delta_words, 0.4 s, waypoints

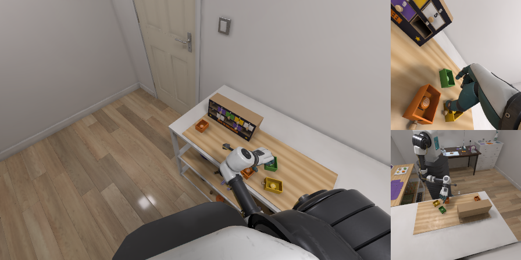R 307 656 319, 41 91 -11, 73 -25 63, 42, tips 15 8 124, 15 86 125, 7 44 74, -10 40 66, -22 39 60. Base. Camera 745, 0 78 62, 100 0 0

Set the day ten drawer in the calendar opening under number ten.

R right 19 down 15 near 52 tipnear 18 ccw 22 tipright 7 open 1t500500500i500500500m500500499r500500500l500500500 B500500500
